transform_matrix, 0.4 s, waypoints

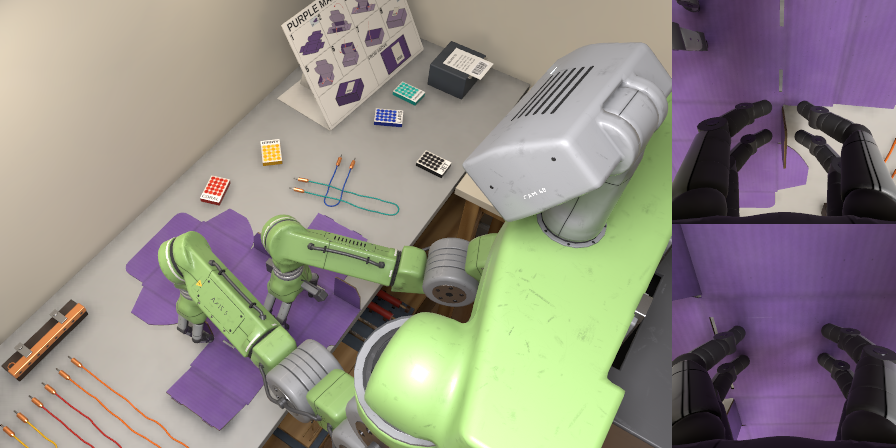R 466 -50 797, 1 1 -100, -1 100 1, 80, tips 18 -48 146, 18 47 146, -18 47 146, -18 -49 146. L 561 98 842, 0 0 -100, -1 100 0, 26, tips 18 21 147, 18 -21 147, -18 -21 147, -18 21 147. Base. Camera 1 453 2043, 33 -48 -81, -83 -56 0
right matrix: -1.000 -0.013 0.015 0.466 -0.013 1.000 0.007 -0.050 -0.015 0.006 -1.000 0.797; gripper: 0.080; thumb: 0.018 -0.048 0.146; index: 0.018 0.047 0.146; middle: -0.018 0.047 0.146; ring: -0.018 -0.049 0.146
left matrix: -1.000 -0.008 0.001 0.561 -0.008 1.000 0.002 0.098 -0.001 0.002 -1.000 0.842; gripper: 0.026; thumb: 0.018 0.021 0.147; index: 0.018 -0.021 0.147; middle: -0.018 -0.021 0.147; ring: -0.018 0.021 0.147
base: 0.000 0.000 0.000

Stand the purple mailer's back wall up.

right matrix: -1.000 -0.007 0.003 0.463 -0.007 1.000 0.004 -0.051 -0.003 0.004 -1.000 0.779; gripper: 0.082; thumb: 0.019 -0.048 0.147; index: 0.018 0.050 0.148; middle: -0.018 0.052 0.147; ring: -0.018 -0.045 0.148
left matrix: -1.000 -0.009 -0.002 0.565 -0.009 1.000 0.003 0.098 0.002 0.003 -1.000 0.839
